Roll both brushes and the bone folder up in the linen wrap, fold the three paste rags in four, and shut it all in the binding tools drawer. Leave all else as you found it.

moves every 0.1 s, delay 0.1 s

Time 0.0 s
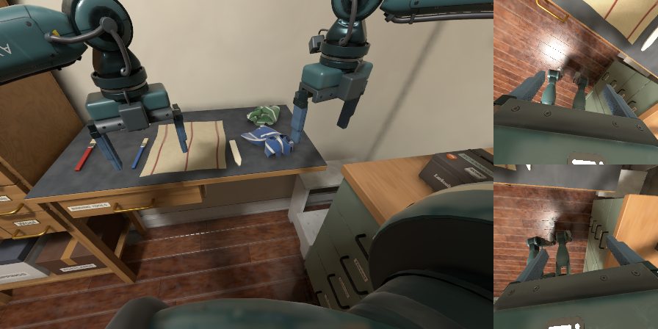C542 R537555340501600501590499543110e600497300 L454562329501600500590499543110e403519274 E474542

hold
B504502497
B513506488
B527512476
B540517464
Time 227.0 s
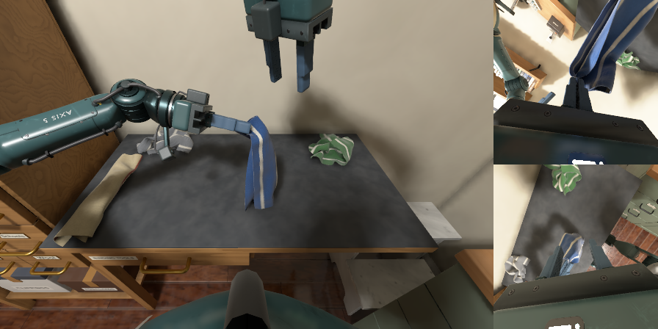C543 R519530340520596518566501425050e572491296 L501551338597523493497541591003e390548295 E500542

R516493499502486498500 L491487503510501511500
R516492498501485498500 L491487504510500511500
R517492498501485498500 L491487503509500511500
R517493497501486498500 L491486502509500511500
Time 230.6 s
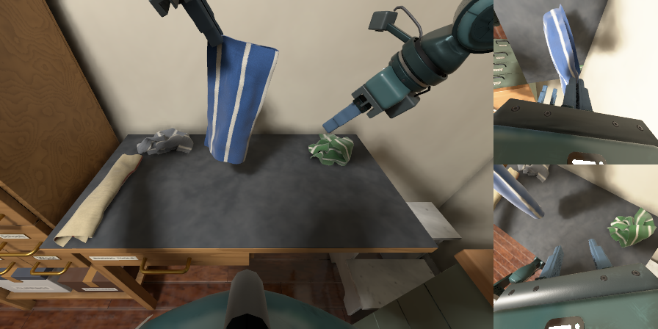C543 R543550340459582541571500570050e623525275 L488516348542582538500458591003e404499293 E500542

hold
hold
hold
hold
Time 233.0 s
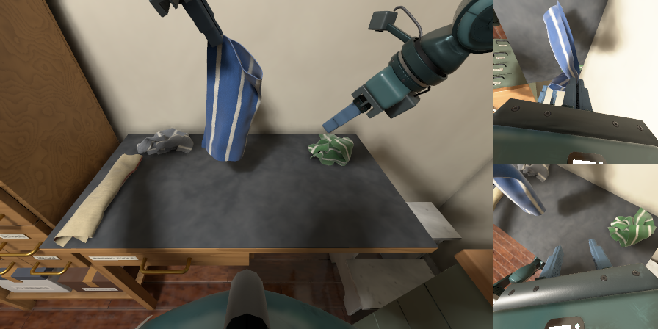C543 R543550340459582541571500570050e623525275 L488516348542582538500458591003e404499293 E500542

hold
hold
hold
hold
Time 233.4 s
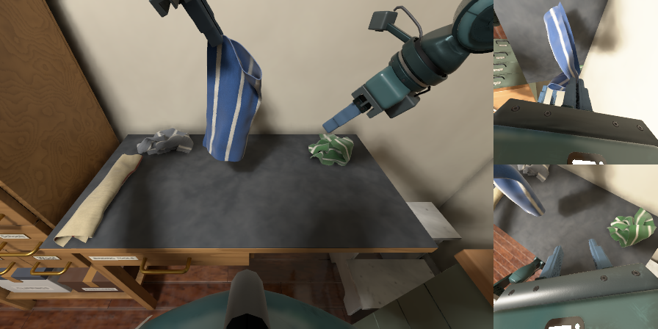C543 R543550340459582541571500570050e623525275 L488516348542582538500458591003e404499293 E500542

hold
hold
hold
hold
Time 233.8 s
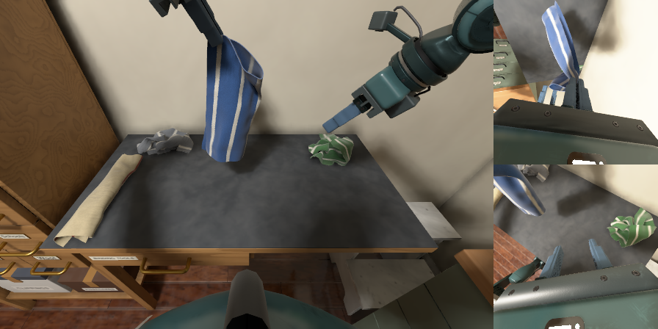C543 R543550340459582541571500570050e623525275 L488516348542582538500458591003e404499293 E500542

hold
hold
hold
hold
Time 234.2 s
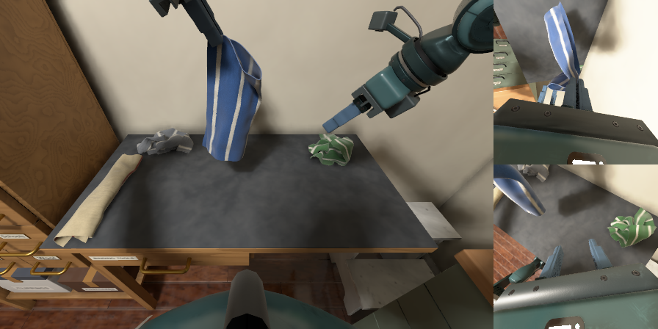C543 R543550340459582541571500570050e623525275 L488516348542582538500458591003e404499293 E500542

hold
hold
hold
hold
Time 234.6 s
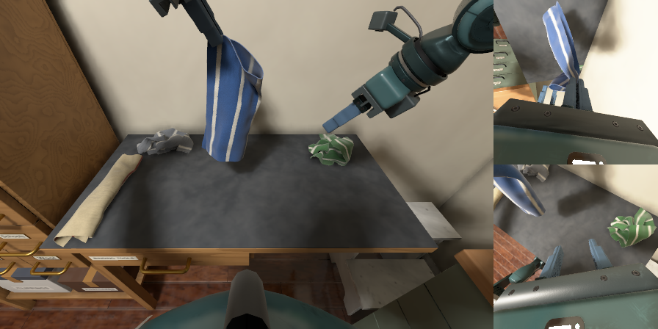C543 R543550340459582541571500570050e623525275 L488516348542582538500458591003e404499293 E500542

hold
R493492496506498502504
R485483492513496505500
R481478489516496507500
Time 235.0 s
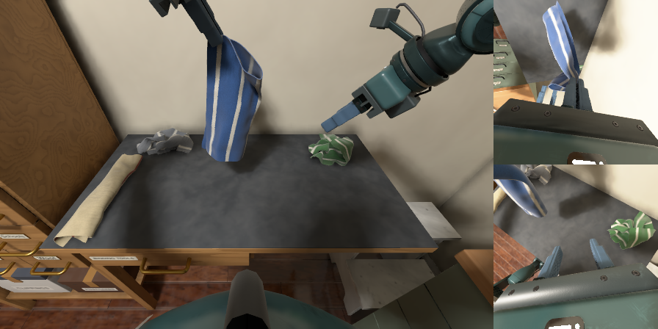C543 R541548339457579545570498572054e623525274 L488516348542582538500458591003e404499292 E500542

R481478489516496507500
R482479490516496507500e504498489
R482479490516495507500e505499489
R482479489516495507500
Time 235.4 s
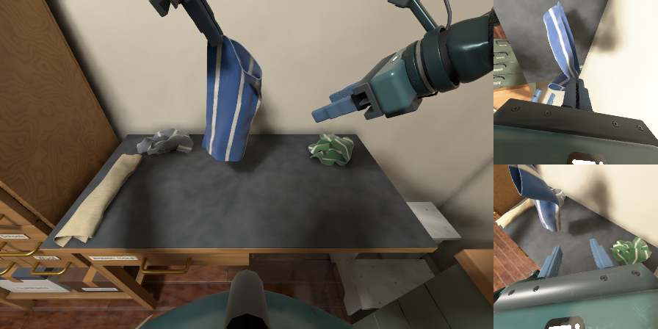C543 R533539335447562559566487574054e626525270 L488516348542582538500458591003e404499292 E500542

R481479488516496507500
R482478488516496507500
R481479489516496507500
R480485495512496505500
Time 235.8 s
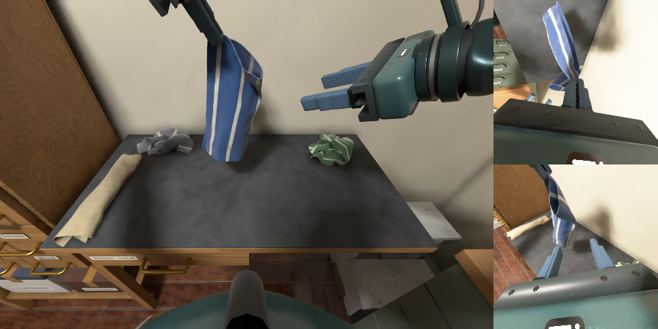C543 R526530330439541567564476573054e627526267 L488516348542582538500458591003e404499293 E500542

R478492502509497504500
R477496506507498503500
R477497506507498503500
R478496506506498503500
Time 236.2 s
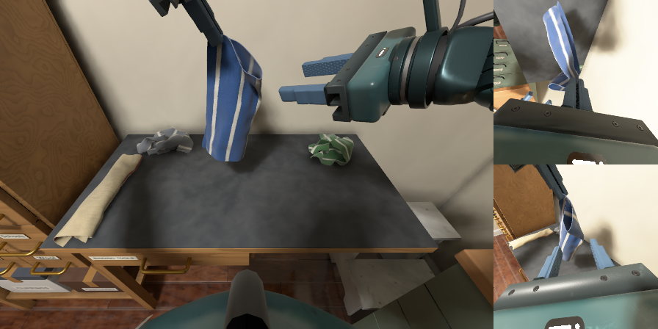C543 R517526330434529569562469572054e624525272 L488516348542582538500458591003e404499292 E500542

R480496506506499503500
R487497504504499502500
hold
hold
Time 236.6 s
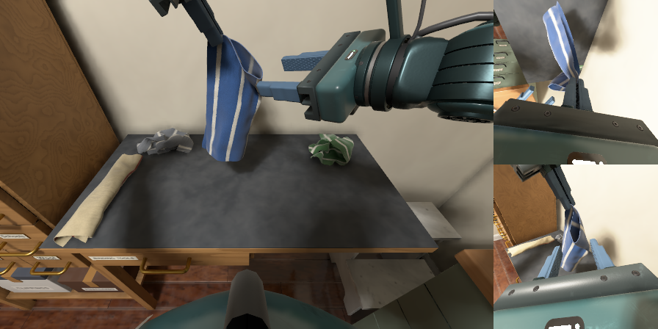C543 R510525333432522570562466571054e620526280 L488516348542582538500458591003e405499292 E500542

hold
hold
hold
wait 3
R496502505
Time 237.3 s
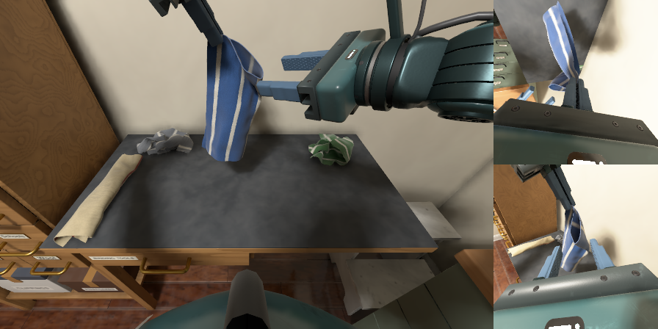C543 R510525333432522570562466571054e620526280 L488516348542582538500458591003e404499293 E500542

R491503509e492497510
R489504511
R490503510
R490504510
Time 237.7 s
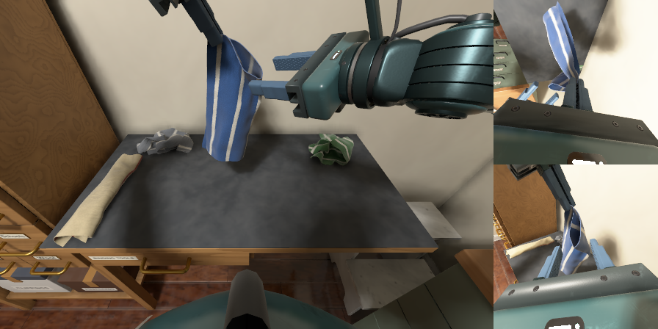C543 R507526336432522570562466571054e617525283 L488516348542582538500458591003e404499292 E500542

R490504510
R490504510
R490503509
R494502506
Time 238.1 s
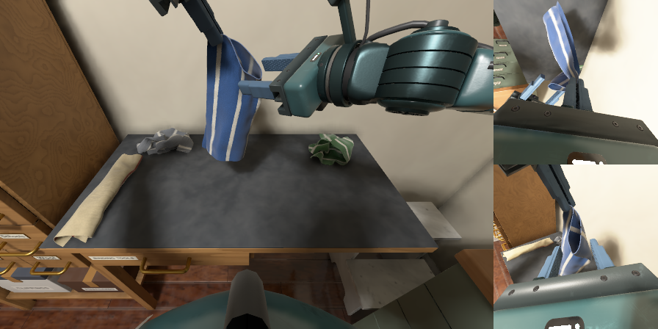C543 R503527340432522570562466571054e613525288 L488516348542582538500458591003e404499292 E500542

hold
hold
hold
hold
hold
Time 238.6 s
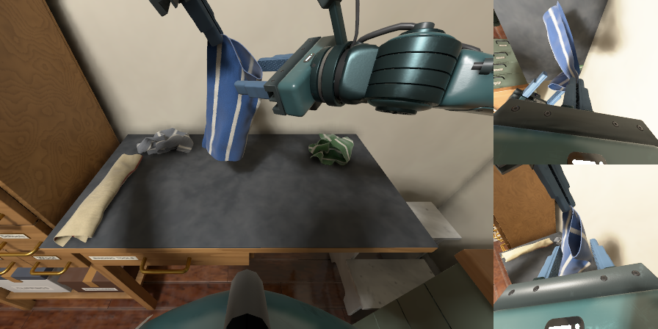C543 R502528341432522570562466571054e612526290 L488516348542582538500458591003e404499293 E500542

hold
hold
hold
hold
R500500500500500500497
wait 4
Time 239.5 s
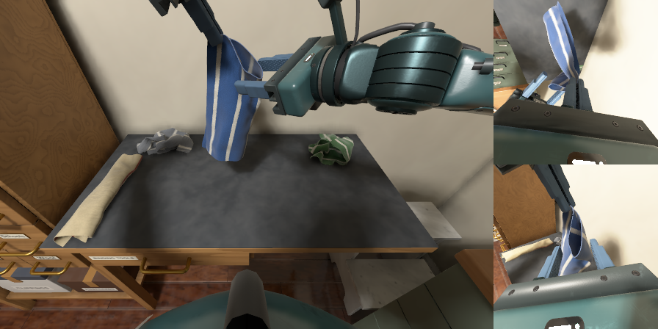C543 R502528341432522570562466571054e612526290 L488516348542582538500458591003e404499293 E500542

R500500500500500500497
hold
R500500500500500500497
hold
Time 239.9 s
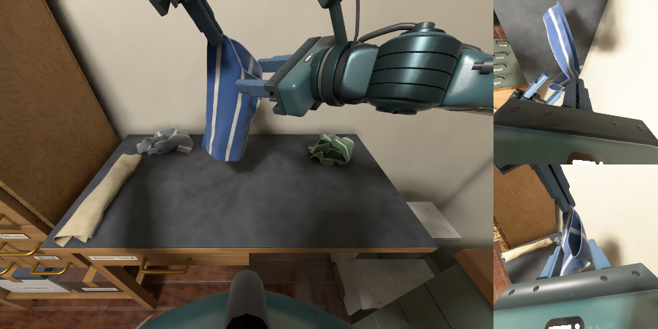C543 R502528341432522570562466571048e612526290 L488516348542582538500458591003e404499293 E500542

R500500500500500500497
hold
R500500500500500500497
hold
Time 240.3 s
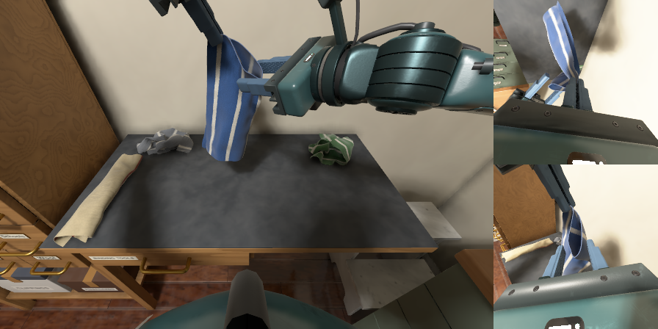C543 R502528341432522570562466571042e612526290 L488516348542582538500458591003e404499293 E500542

R500500500500500500497
hold
R500500500500500500497
hold
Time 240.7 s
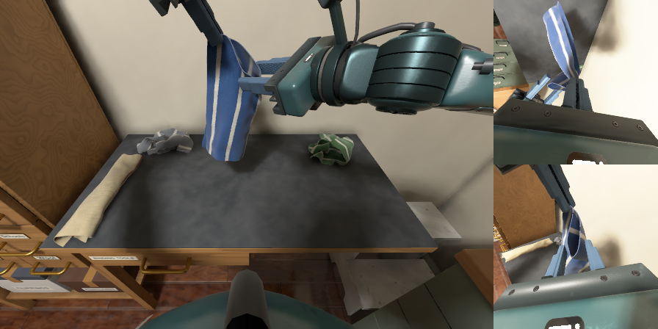C543 R502528341432522570562466571036e612526290 L488516348542582538500458591003e404499293 E500542

R500500500500500500497
hold
R500500500500500500497
hold
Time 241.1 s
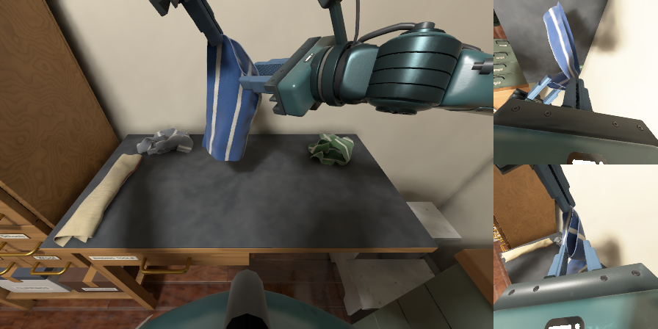C543 R502528341432522570562466571030e612526290 L488516348542582538500458591003e404499293 E500542

R500500500500500500497
hold
R500500500500500500497
hold
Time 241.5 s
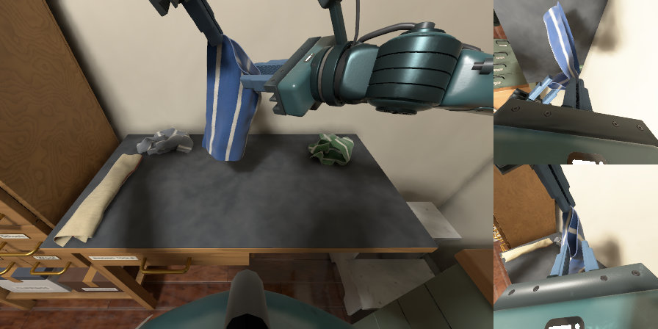C543 R502528341432522570562466571024e612526290 L488516348542582538500458591003e404499293 E500542

R500500500500500500497
hold
R500500500500500500497
hold
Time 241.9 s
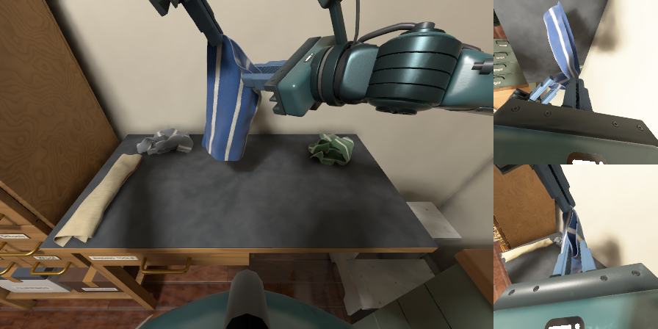C543 R502528341432522570562466571018e612526290 L488516348542582538500458591003e404499293 E500542

R500500500500500500497
hold
R500500500500500500497
hold
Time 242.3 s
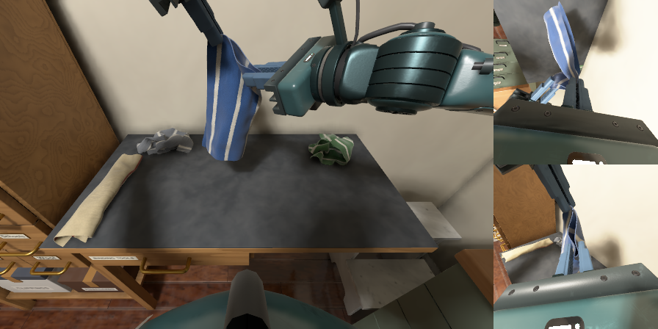C543 R502528341432522570562466571012e612526290 L488516348542582538500458591003e404499293 E500542

R500500500500500500497
hold
hold
hold
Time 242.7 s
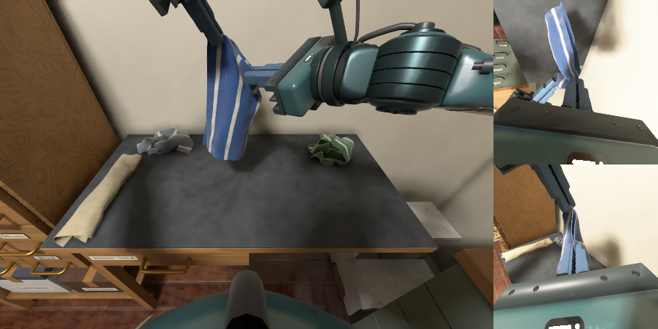C543 R502528341432522570562466571003e612526290 L488516348542582538500458591003e404499293 E500542

hold
hold
hold
hold
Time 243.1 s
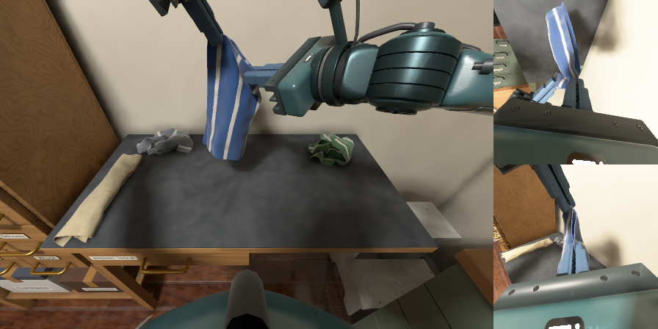C543 R502528341432522570562466571003e612526290 L488516348542582538500458591003e404499293 E500542

hold
hold
hold
hold
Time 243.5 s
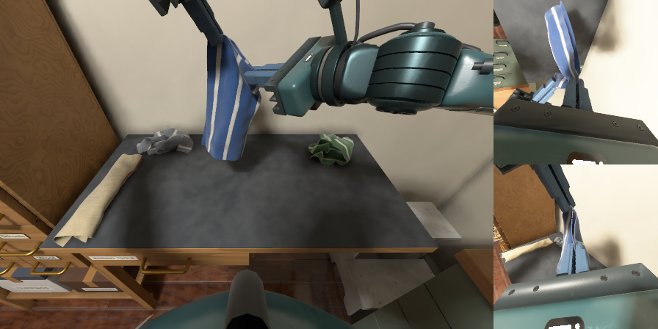C543 R502528341432522570562466571003e612526290 L488516348542582538500458591003e404499293 E500542

hold
hold
hold
hold
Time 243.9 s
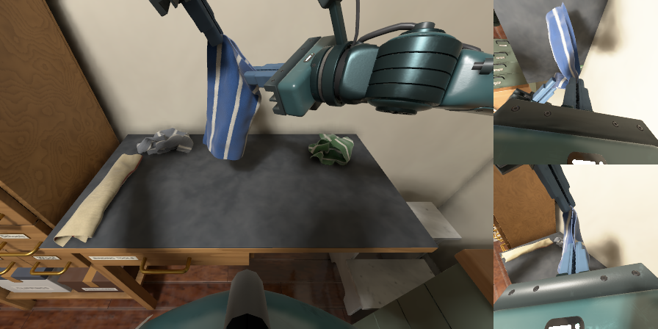C543 R502528341432522570562466571003e612526290 L488516348542582538500458591003e404499293 E500542

hold
hold
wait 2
R493501498498498497500 L492502497498500500500
R485502496495495495500 L484505494496500500500
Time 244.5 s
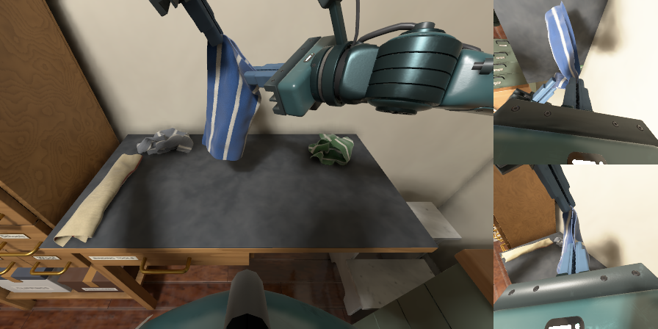C543 R502528341432522570562466571003e612526290 L488516348542582538500458591003e404499293 E500542

R481502495493494493500 L479507492495500500500
R482502495493494493500 L480507492495500501500
R483502494494493493500e486482506 L481507492495500501500
R483503494494493494500e487483505 L481506491495500501500
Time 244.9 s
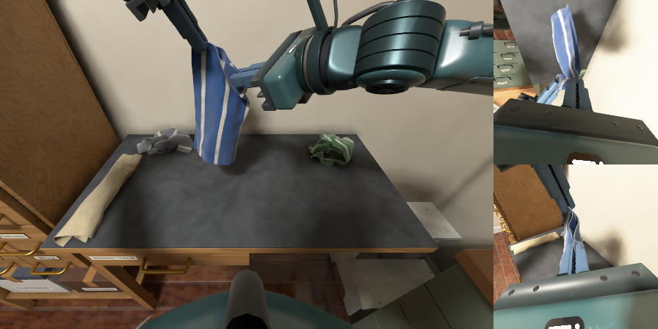C543 R495528340429534562553468578003e607520293 L481518345542585533500463593003e399502291 E500542

R482503495493494494500 L480506491494500501500
R482503495493494494500 L480506492494500501500
R483502494494493493500 L481507492495500500500
R483502494494493493500 L481507492495500500500e488504491
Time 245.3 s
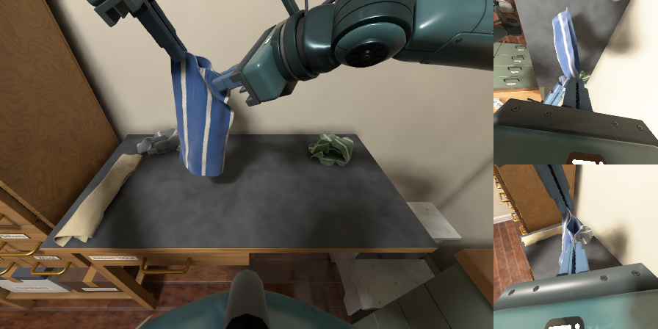C543 R488530337427545552543471586003e600513296 L473521341541587526501471596003e394504288 E500542

R483502495493494493500 L480507492495500501500
R483502495493494494500 L480506492495499501500
R484502495494494494500 L481506492495500501500
R484502494494494494500 L481506492495500501500
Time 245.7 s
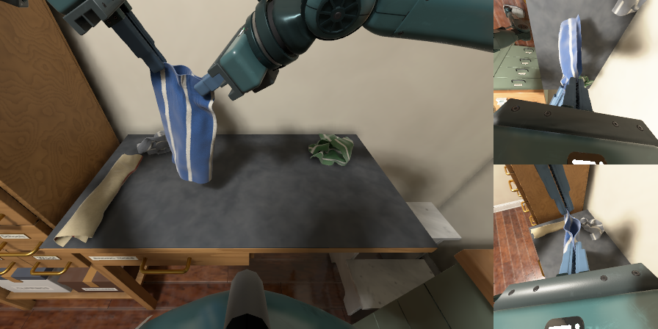C543 R480531335428557540532476592003e592510300 L465524338540589521500477597003e389507284 E500542

R484502494493493494500 L481507492495500501500
R483502494493493494500 L481507492494500501500
R483502494494494493500 L481506492494500501500
R484502494494494493500 L481506492495500500500
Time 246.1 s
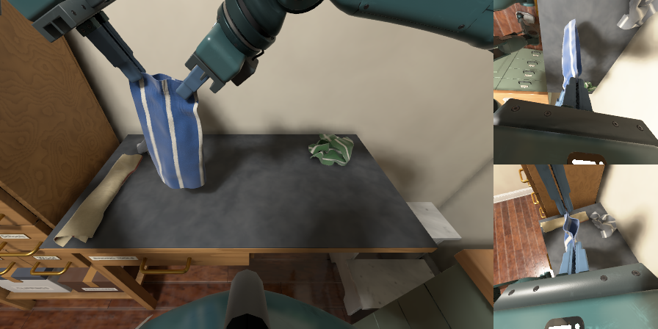C543 R474531333430566527521483596003e583510304 L456527335539591514501485599003e385510282 E500542

R484502493493494494500 L480506492495499500500
R484502494493494494500 L481506492495500501500
R484502494494494494500 L481506492495500501500
R484501494494493494500 L481506492495500501500
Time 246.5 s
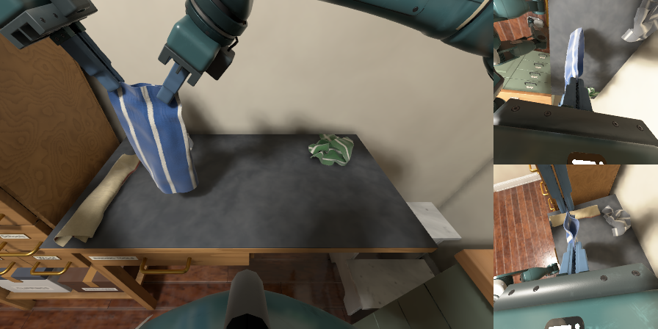C543 R467532330435575514511490599003e573509307 L448529332538592507500492600003e382513279 E500542

R484501494494493494500e472498503 L480506492495500501500
R486501495494494494500e473496501 L482506492495500501500
R491501497496497496500 L489504495
L496502498
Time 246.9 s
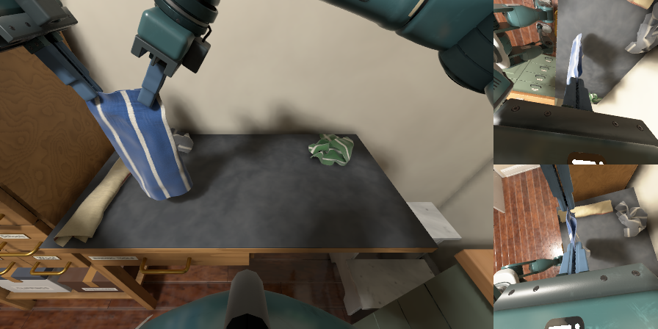C543 R460533328442581502501499600003e561509308 L440532328537593501500499600003e379516276 E500542

R501500500500500500500
hold
hold
hold
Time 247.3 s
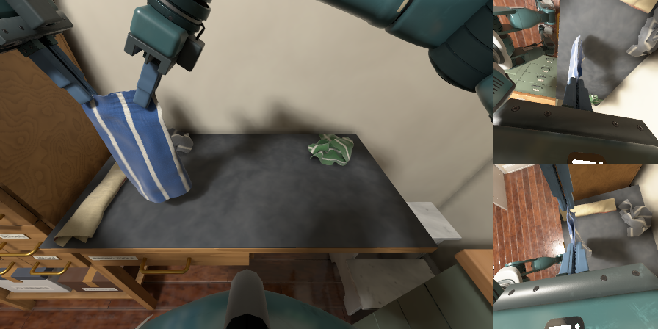C543 R459533328443582500500500600003e560508308 L439532328537593500500500600003e378516275 E500542

R500500500
hold
hold
hold
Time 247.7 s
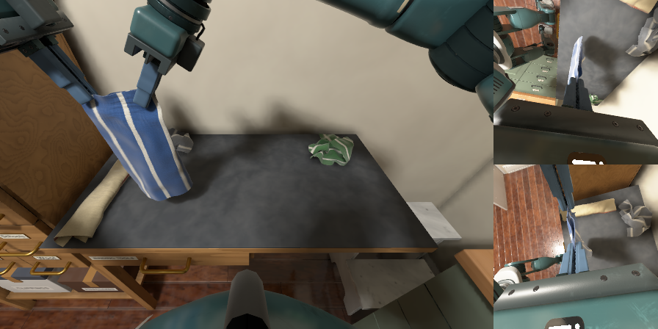C543 R459533328443582500500500600003e560508308 L439532328537593500500500600003e378516275 E500542

hold
hold
hold
hold
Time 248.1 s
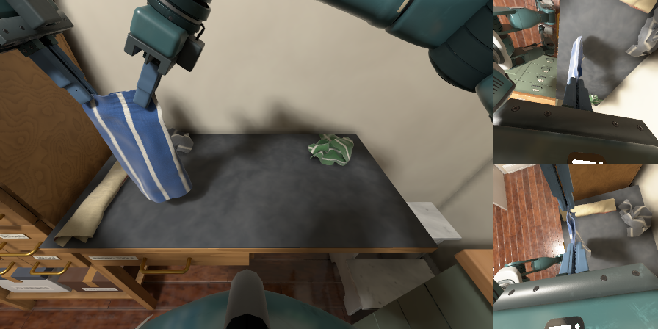C543 R459533328443582500500500600003e560508308 L439532328537593500500500600003e378516275 E500542

hold
hold
hold
hold
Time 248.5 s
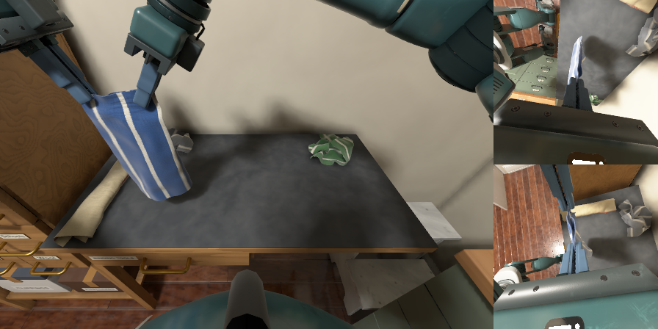C543 R459533328443582500500500600003e560508308 L439532328537593500500500600003e378516275 E500542

hold
hold
hold
R500502492 L500502492
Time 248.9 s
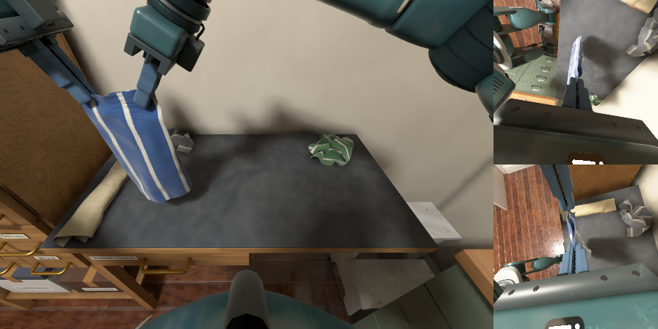C543 R459533328443582500500500600003e560508308 L439532328537593500500500600003e378516275 E500542

R500504484 L500504484
R501504479 L500504479e491503485
R501503479 L500504479
R501504480 L500505479
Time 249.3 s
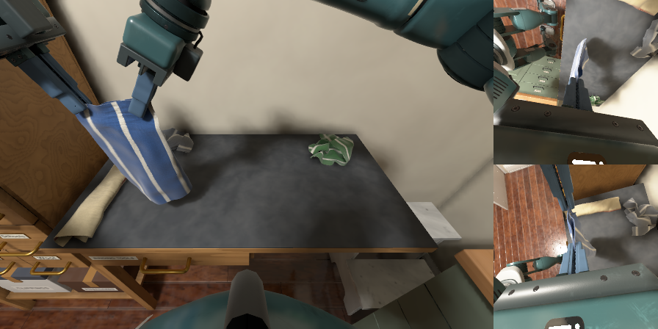C543 R459534321442582500500500600003e562508308 L439534321537593500500499600003e376517272 E500542

R500505480 L500505480
R500505480 L500505480
R501504479e504494497 L500505479
R501504479e503493496 L500505479
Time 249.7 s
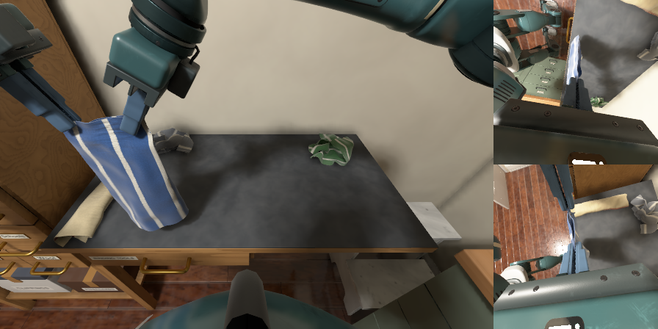C543 R460536313443582500500500600003e564507307 L439536313537593500500499600003e372520266 E500542

R500504479e503494497 L500504479
R500505480e502495497 L500505480
R501504480 L500505480
R501504480 L500505480
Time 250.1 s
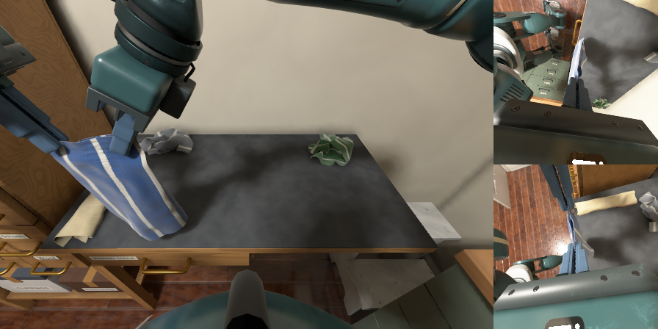C543 R460538304443582500500500600003e565504306 L439538304537593500500499600003e370522261 E500542

R501505481 L500505481
R500511487 L500511487
R500516494 L500517494
R500520498 L500520498
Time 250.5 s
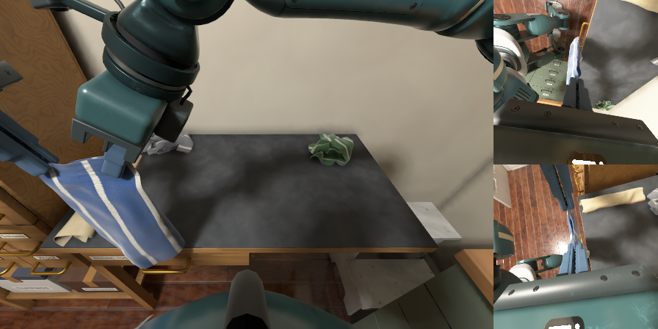C543 R460542298443582500500500600003e565503305 L439542298537593500500499600003e368526256 E500542

R500520498 L500520499
R500520498 L499519498
R500520498e500503502 L500520498
R501520498 L500520498
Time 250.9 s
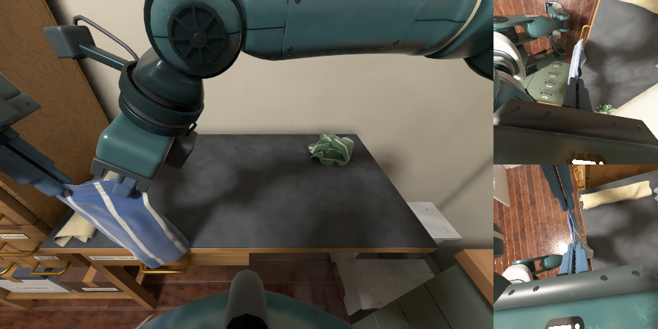C543 R460550297443582500500500600003e565506307 L439550297537593500500500600003e367529253 E500542

R501519499 L500520498
R500520499 L500520498
R500520498 L500520499
R500519498 L499519498
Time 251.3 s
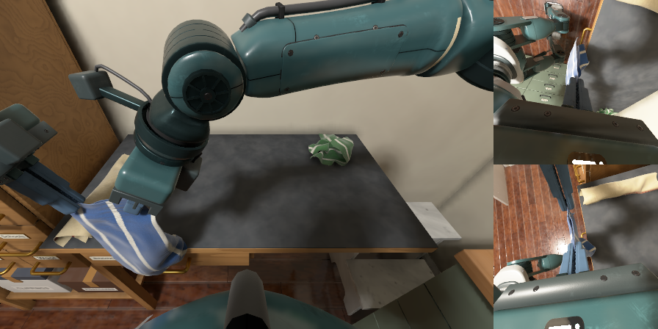C543 R460559296443582500500500600003e565508308 L439559296537593500500500600003e366533250 E500542

R500520498 L500519499
R500520502 L500519503
R500519507e499507503 L500520507
R500519510e500507503 L500519509
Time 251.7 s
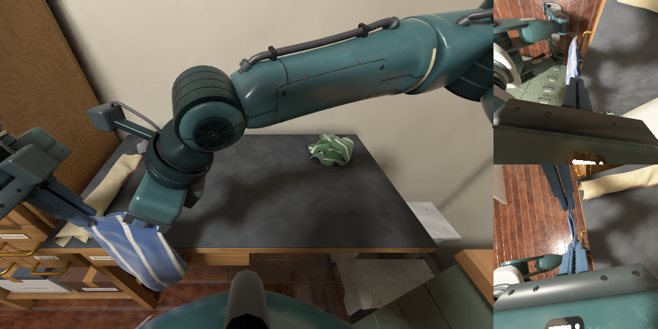C543 R460567297443582500500500600003e564511309 L439567297537593500500500600003e365535248 E500542

R500519510 L499519510
R500519510 L499519510500500499500
R501519510 L500519510
R500519510 L500519509500500500500
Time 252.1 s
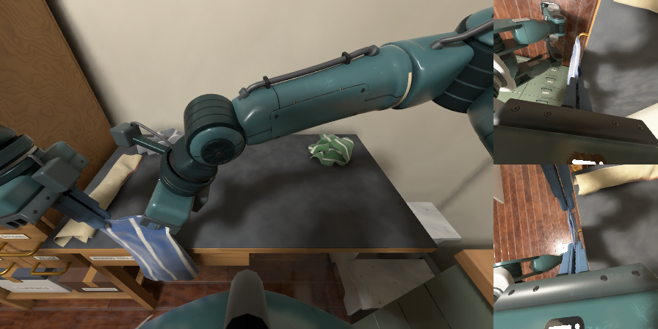C543 R460575301443582500500500600003e563515311 L439575301538593500500500600003e365536249 E500542

R500519510 L500519510
R500517512 L500516512
R501514514 L500513514
R501512516 L500512515
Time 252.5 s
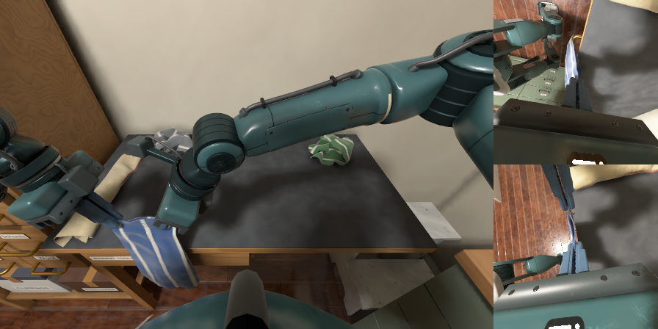C543 R460583306443582500500500600003e563521312 L439582306537593500500500600003e366537252 E500542

R500511515 L500512516e503495511
R500512515 L500512516
R500512515e499506501 L499511516
R500512516e499506501 L500512515
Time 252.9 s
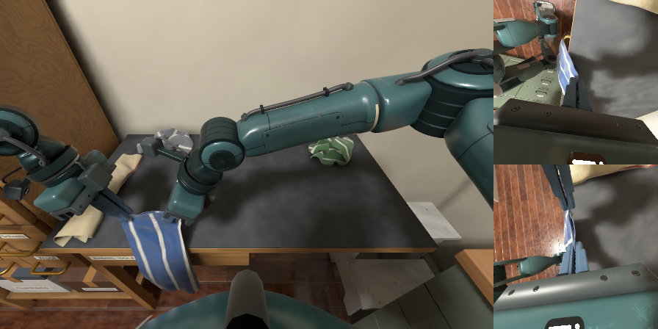C543 R460587312443582500500500600003e564525313 L439587312537593500500500600003e367535257 E500542

R499511515e499511502 L500511515
R500512515e500512502 L500512515
R500511516 L500512516
R500509518 L499509518
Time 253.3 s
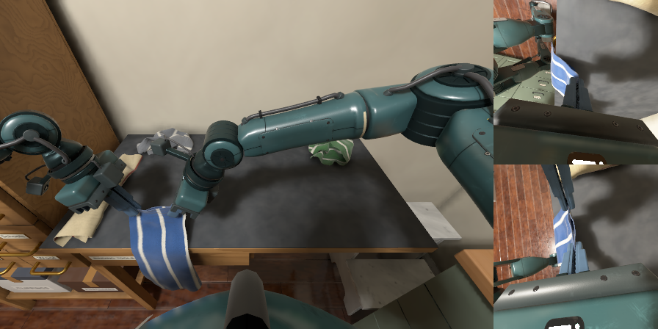C543 R460592319443582500500500600003e563529314 L439592319537593500500500600003e368535263 E500542

R500506520 L500505520
R500504521 L500503521
R500503522 L500503521
R500503521 L500504521
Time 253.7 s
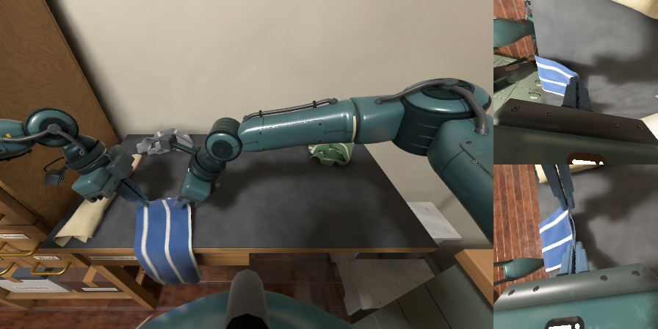C543 R460594327443582500500500600003e563534314 L439594327537593500500500600003e371534269 E500542

R500504521 L500504522
R500504521 L499504522
R500503522 L499503521
R500504521e493506501 L500503521
